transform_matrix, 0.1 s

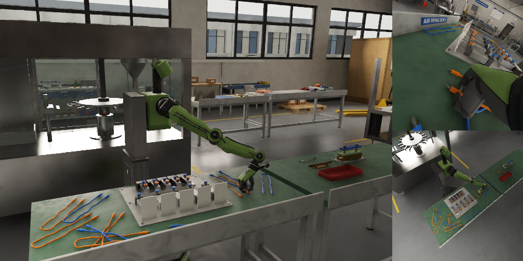R 359 -628 849, 0 -16 -99, -100 6 -1, 0, tips 18 38 105, 19 57 108, 6 44 65, -10 41 57. Base. Camera -642 -1985 1629, 43 87 -24, 90 -44 1
matrix: -0.058 -0.998 0.000 0.359 -0.986 0.057 -0.158 -0.628 0.158 -0.009 -0.987 0.849; gripper: 0.000; thumb: 0.018 0.038 0.105; index: 0.019 0.057 0.108; middle: 0.006 0.044 0.065; ring: -0.010 0.041 0.057
base: 0.000 0.000 0.000

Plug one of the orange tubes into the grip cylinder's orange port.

matrix: -0.064 -0.998 -0.019 0.359 -0.985 0.066 -0.157 -0.628 0.158 0.008 -0.987 0.865; thumb: 0.022 0.062 0.086; index: 0.025 0.031 0.086; middle: 0.006 0.044 0.064
